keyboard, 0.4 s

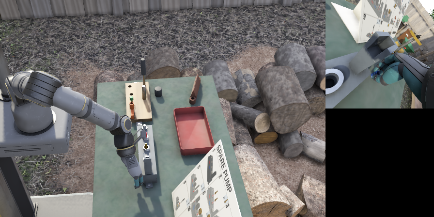R -103 1152 854, 0 100 1, 36 1 -93, 6, tips 13 29 104, 20 48 105, 5 47 105. Base. Camera 1194, -1 68 73, 100 1 0

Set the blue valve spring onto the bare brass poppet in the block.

> a1 r83 w15 q14 x6
